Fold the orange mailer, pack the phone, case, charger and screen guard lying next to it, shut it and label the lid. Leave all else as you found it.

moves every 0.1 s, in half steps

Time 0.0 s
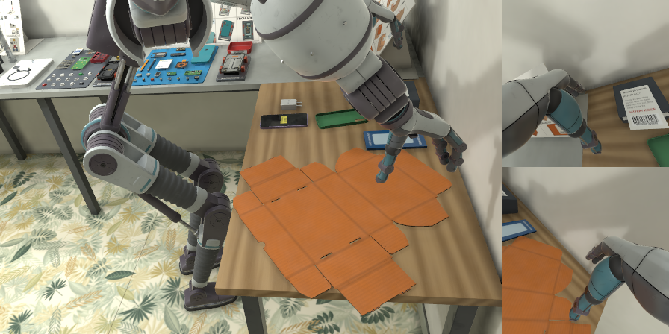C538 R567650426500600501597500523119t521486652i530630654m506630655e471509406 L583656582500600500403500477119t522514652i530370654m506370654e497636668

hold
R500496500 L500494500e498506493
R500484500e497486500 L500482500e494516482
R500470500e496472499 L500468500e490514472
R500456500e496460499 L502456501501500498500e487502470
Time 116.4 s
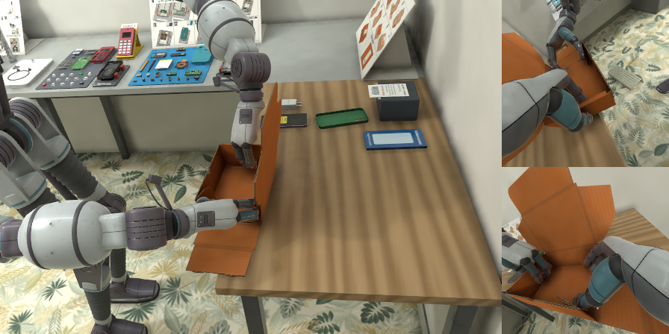C538 R466687447518558579598497480078t522507654i530611654m506600654e318654411 L477688494502599514514486598003t523458652i529435654m506433651e435592605

hold
Ri500502501
R500500500t499498500
R500482506t499499500i501500500m500499500
R503446518t499499499i500498499m500508500
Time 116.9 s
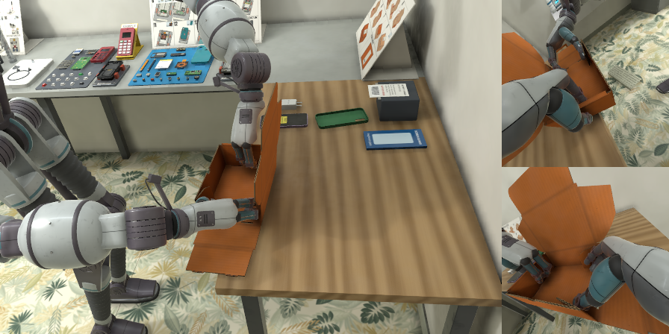C538 R466686448518558579598497480079t521507654i530611655m506600654e318654411 L477688494502599514514486598003t522458652i529435654m506433651e435592605

R507422538500500497500t500501499e505504512
R513426561500498494500m500506500e512510526
R516448583501496493500t500506500i500496500m500501500e520514538
R520472596499492492500t500501500i500498500m500502500e523516544 Lt507469488m501510495
R521486601499492489500t500499500e525518548
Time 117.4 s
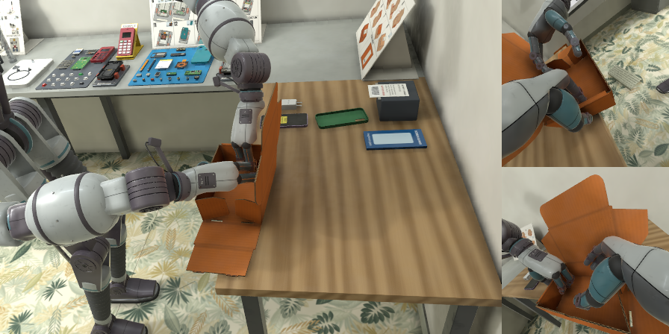C538 R469671464519558580598493482076t521510653i530607654m506607654e321656417 L477688494502599514514486598003t523458652i529435654m506434651e435592605

R518492589499492489500e521514542
R509496550
Lt503467486m500505498
hold
R501500498500500500500 L501500498500500500500
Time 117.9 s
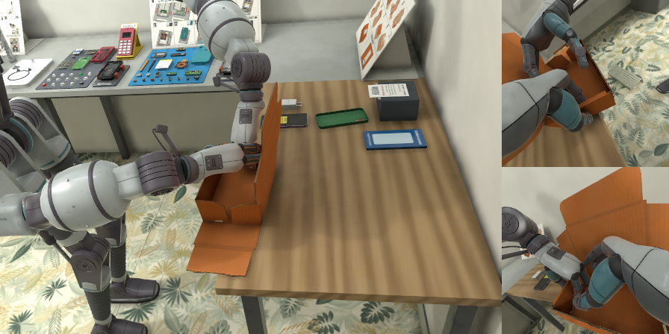C538 R471669476519557580598488486079t521508653i530607654m506608654e324658423 L477688494502599514514486598003t522458652i529435654m507433651e435592605

hold
L501502498
hold
hold
R504498522500498500500 L496506502
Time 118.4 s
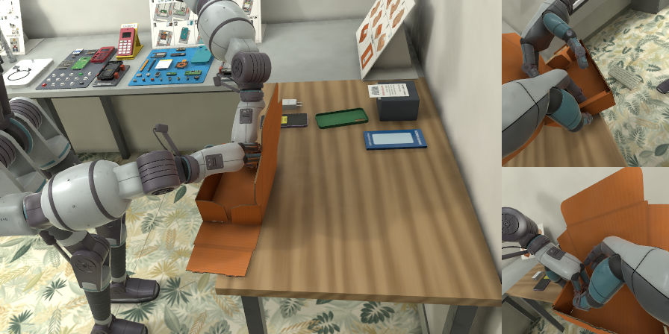C538 R472669476519557580598487486079t521508653i530607654m506608654e324658423 L477688494502599514514486598004t522458652i529435654m507433652e435592605

R512496547503498500500 L496508505
R516494561503496500500 L495512506
R516496561e525504514 L495514506
R516500561500498500500e525500498
R511508560 Lt504469487
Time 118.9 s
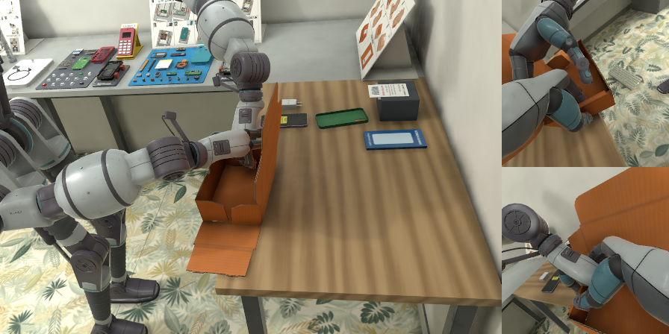C538 R475668489517556581598487488080t521508653i530607654m506608654e330659427 L477688495503599513514486598003t522458652i529435654m507433652e434592606

R507508541
hold
hold
hold
hold
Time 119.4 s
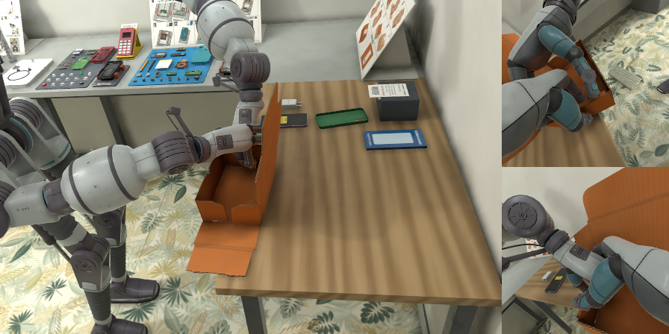C538 R476668494517556581598487488080t521508653i530608654m506608654e331660429 L477688495502599513514486598003t522458652i529435654m507433652e434592606

hold
R502506501 L496512505499500502500t504474490i500517492m500504498
R502514501 L496512505496500502500t503481494i500513495m500502499
R500518500 L496510505493500502500t503487496i499510496m499501500
R501518498 L497510503493500502500t502490497i498508497m499500500
